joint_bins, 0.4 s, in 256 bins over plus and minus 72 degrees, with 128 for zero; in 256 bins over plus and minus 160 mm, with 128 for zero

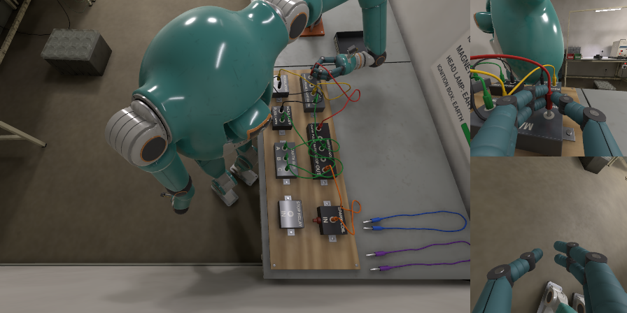R joints 21 -1 124 24 91 42 20, -128 -315 360, -67 7 -74, -38 82 43, 17, tips 0 -18 145, 12 16 146, -12 16 146. L joints 24 92 -67 86 154 -107 -69, 111 412 867, -57 -82 -5, -81 58 -6, 4, tips 0 12 145, 12 -9 146, -12 -11 146. Torso joints 452. Base. Camera 357 -235 1580, -29 23 -93, 71 70 -5

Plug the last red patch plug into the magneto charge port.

128 128 128 128 128 128 128 34 128 128 128 128 128 128 128 128 128 128 128 128 128 128 128 128 29 128 143 135 128 115 133 128 115 132 128 128 128 128
